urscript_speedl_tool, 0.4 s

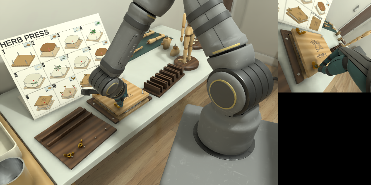R -74 517 606, 4 100 7, 30 -8 95, 0, tips 13 34 105, 15 44 105, 5 38 53. Base. Camera 586, -2 61 79, 100 2 0

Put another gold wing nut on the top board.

speedl(in_tool([0.000, 0.001, 0.003, 0.00, 0.00, 0.00]), a=5)
rq_move(255)
set_thumb([0.000, -0.006, 0.000])
set_index([-0.002, 0.011, 0.004])
set_middle([0.000, -0.001, 0.003])
set_base([0.000, 0.000, 0.000])
